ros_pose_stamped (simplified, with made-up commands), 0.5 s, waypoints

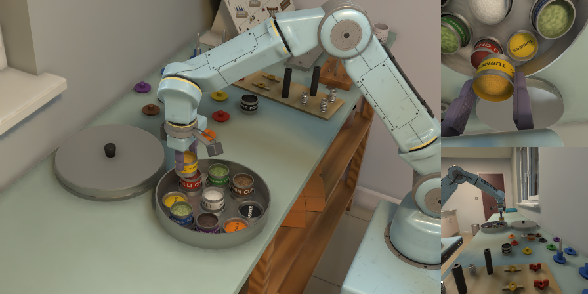R 575 202 110, -1 -1 -100, 0 100 -1, 47. Camera 77 1107 920, 33 -73 -59, -89 -44 5
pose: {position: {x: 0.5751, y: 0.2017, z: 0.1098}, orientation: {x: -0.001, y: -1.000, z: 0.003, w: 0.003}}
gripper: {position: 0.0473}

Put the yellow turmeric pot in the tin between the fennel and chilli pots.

pose: {position: {x: 0.5815, y: 0.2373, z: 0.0897}, orientation: {x: 0.001, y: -1.000, z: 0.001, w: 0.000}}
gripper: {position: 0.0376}
